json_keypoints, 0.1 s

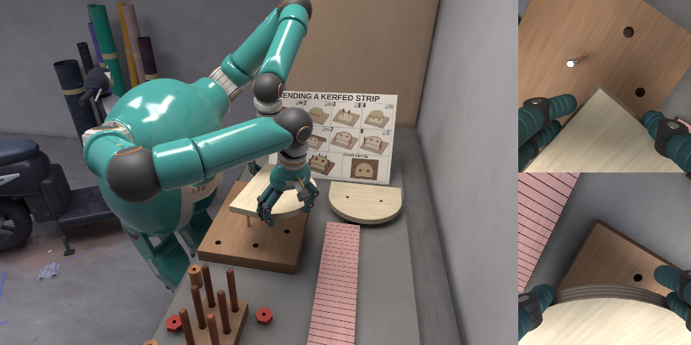R 485 -93 203, -11 7 -99, -60 -80 1, 82, tips 0 -48 145, 12 46 147, -12 56 146. L 341 59 201, -5 5 -100, 68 73 0, 57, tips 0 38 146, 12 -29 146, -12 -42 147. Base. Camera 824 -674 739, -49 69 -53, 83 55 -6
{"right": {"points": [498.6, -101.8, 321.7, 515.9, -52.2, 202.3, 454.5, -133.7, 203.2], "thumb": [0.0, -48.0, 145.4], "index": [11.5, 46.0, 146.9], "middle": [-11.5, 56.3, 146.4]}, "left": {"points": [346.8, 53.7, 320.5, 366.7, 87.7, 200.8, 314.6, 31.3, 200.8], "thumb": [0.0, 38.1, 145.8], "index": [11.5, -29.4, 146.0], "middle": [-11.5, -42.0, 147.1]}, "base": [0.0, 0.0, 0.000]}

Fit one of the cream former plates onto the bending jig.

{"right": {"points": [487.3, -97.4, 325.3, 498.7, -52.5, 206.4, 448.0, -122.9, 206.6], "thumb": [0.0, -45.8, 145.5], "index": [11.5, 46.1, 146.9], "middle": [-11.5, 50.1, 147.2]}, "left": {"points": [344.0, 48.5, 325.9, 361.4, 75.4, 206.2, 319.3, 30.0, 205.9], "thumb": [0.0, 30.2, 144.8], "index": [11.5, -28.9, 146.0], "middle": [-11.5, -30.0, 146.1]}, "base": [-41.3, -10.3, 0.059]}
